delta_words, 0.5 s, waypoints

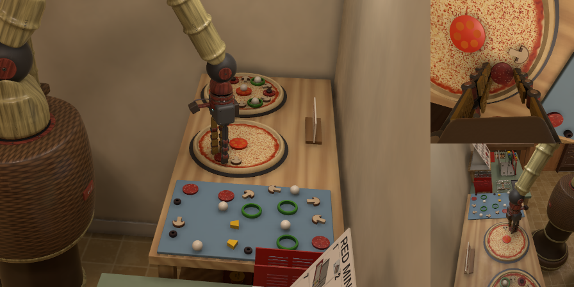R 15 1007 1453, 0 100 0, 29 0 -96, 42. Base. Camera 1042, 0 56 83, 100 0 0

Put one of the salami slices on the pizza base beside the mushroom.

R right 1 open 11 B500500500
